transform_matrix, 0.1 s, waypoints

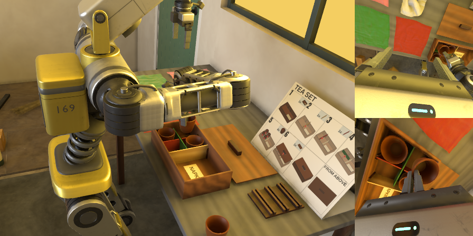R 358 108 116, 13 13 -98, 70 69 18, 5. L 418 338 352, 0 0 -100, 0 -100 0, 110. Base. Camera -100 -850 803, 34 77 -53, 93 -37 7
right matrix: -0.707 0.695 0.131 0.358 0.707 0.695 0.131 0.108 0.000 0.185 -0.983 0.116; gripper: 0.005
left matrix: 1.000 0.001 0.000 0.418 0.001 -1.000 0.000 0.338 0.000 0.000 -1.000 0.352; gripper: 0.110
base: 0.000 0.000 0.000

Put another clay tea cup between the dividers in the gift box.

right matrix: -0.701 0.700 0.135 0.358 0.713 0.688 0.135 0.108 0.001 0.191 -0.982 0.106
left matrix: 1.000 0.001 0.001 0.418 0.001 -1.000 0.000 0.338 0.001 0.000 -1.000 0.352
base: 0.000 0.000 -0.001
